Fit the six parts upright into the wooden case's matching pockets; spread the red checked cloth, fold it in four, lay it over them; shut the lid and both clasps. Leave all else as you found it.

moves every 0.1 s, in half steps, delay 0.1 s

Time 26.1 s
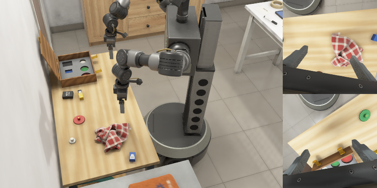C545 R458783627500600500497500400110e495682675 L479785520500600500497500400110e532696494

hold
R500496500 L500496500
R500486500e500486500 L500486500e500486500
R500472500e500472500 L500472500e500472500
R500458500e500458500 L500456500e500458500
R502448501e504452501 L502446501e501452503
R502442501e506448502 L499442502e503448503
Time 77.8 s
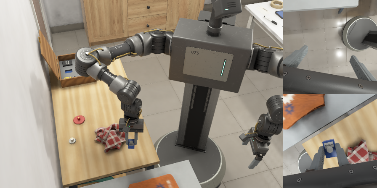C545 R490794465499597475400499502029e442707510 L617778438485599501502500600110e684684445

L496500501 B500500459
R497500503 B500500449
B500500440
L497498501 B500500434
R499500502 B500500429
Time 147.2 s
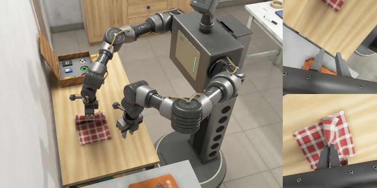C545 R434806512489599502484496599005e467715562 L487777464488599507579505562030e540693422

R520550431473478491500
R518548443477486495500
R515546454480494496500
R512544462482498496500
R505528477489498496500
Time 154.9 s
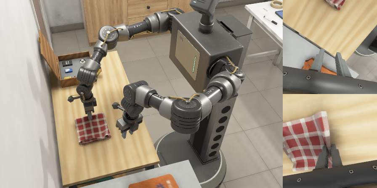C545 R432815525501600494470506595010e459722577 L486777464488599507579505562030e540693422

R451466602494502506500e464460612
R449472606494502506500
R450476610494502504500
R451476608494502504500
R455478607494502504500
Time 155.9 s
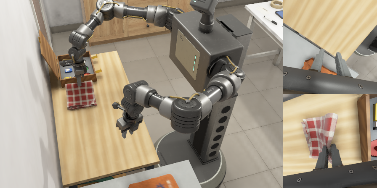C545 R411802577494598484471514595010e453709628 L486777464488599507579505562030e540693422

R470488612490500497500e519492578
R471494610492500498500
R472504609494500498500
R470510606496500499500
R468512605496500499500
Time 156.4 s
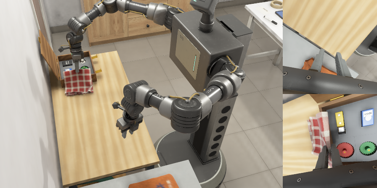C545 R404800604496597477470521593010e457708646 L486777464488599507579505562030e540693422

R469514603496500499500
R470516595
R473518586498500499500
R475522578
R477524572e490542480
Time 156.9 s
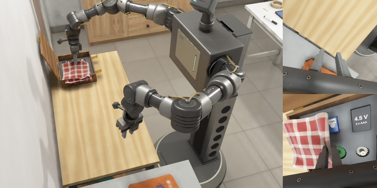C545 R397804628498596474471525592010e459713650 L486777464488599507579505562030e540693422

R481528565e490550472
R483530560e490552465
R486532550
R488532538
R493522521
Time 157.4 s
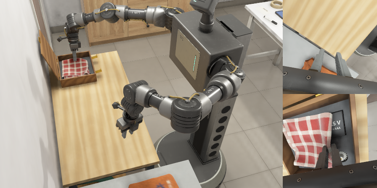C545 R393812643498596474471525592010e457724643 L486777464488599507579505562030e540693422

hold
hold
hold
hold
hold
R500500500500500500516
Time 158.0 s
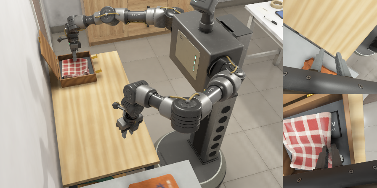C545 R392814645497596474471524592010e456728641 L486777464488599507579505562030e540693422

R500498500
hold
hold
hold
R500494500
R500470500
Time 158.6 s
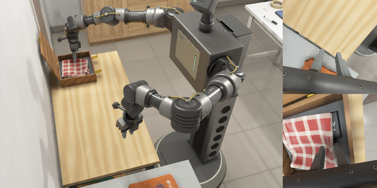C545 R392813645497596474471524592026e456728641 L486777464488599507579505562030e540693422

R503444499500500500538
R506426496
R511426493501500503500
R514432488505502512500
R516434482508504521500
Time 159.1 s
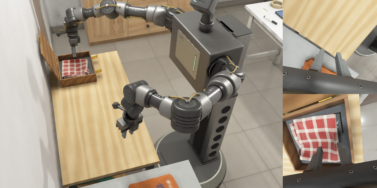C545 R393801644497597474470524593044e457717647 L486777464488599507579505562030e540693422

R519430479512504529500e563464617
R523426474513504531500
R524424470514506534500
R525426468514506534500
R519446474509504526500
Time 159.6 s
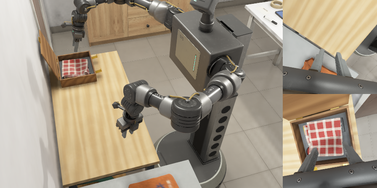C545 R397784639473595484471507595064e472707672 L486777464488599507579505562030e540693422

R510474488
hold
hold
hold
hold
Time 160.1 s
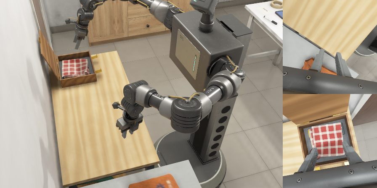C545 R400777636462592489472500596064e476706677 L486777464488599507579505562030e540693422

hold
hold
R481470488498500514500
R459438476493500529500
R449420469488500538500
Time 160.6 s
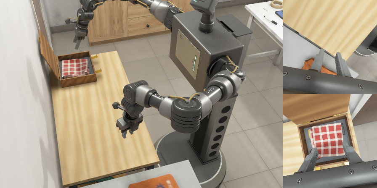C545 R399775635460591488472500596064e476706677 L486777464488599507579505562030e540693422

R448422471488500538500
R443428469488500538500
R435434467489500534500
R424442463493500521500e473482466
R413448457497500510500e453466437
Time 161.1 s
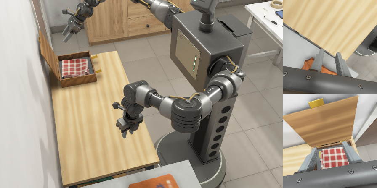C545 R385757627434573481472500596064e478705679 L487777464488599507579505562030e540693422

R401454454e441466414
R399468455
R409490463
R427510472
R447524483
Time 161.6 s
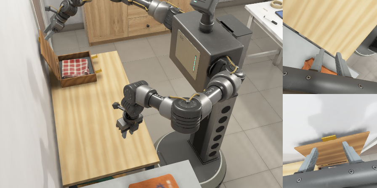C545 R362748617431570479472500596064e465699659 L486777464488599507579505562030e540693422

R464526488
R483520495
R494508498
hold
R502498501500500500497
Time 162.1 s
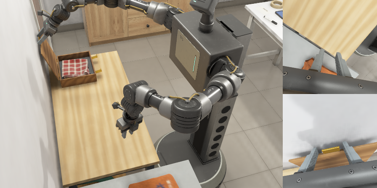C545 R353752615431570480472500596064e460702650 L486777464488599507579505562030e540693422

hold
R500500500
R500500500500500500497
hold
R500498500500500500497
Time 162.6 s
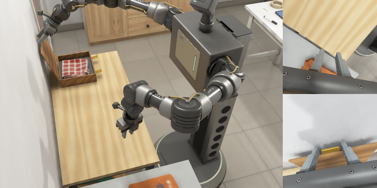C545 R353752615431570480472500596058e460702650 L486777464488599507579505562030e540693422

hold
R500500500500500500497
hold
R500500500500500500497
hold
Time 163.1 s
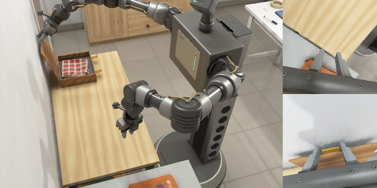C545 R353752615431570480472500596052e460702650 L486777464488599507579505562030e540693422

R500500500500500500497
hold
R503500499500500500497
hold
R501498498500500500497
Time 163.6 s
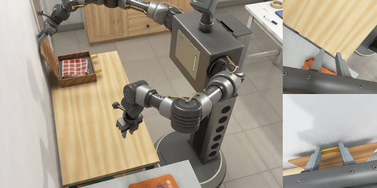C545 R353752615431570480472500596044e460702650 L486777464488599507579505562030e540693422

hold
hold
hold
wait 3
R503496497
hold
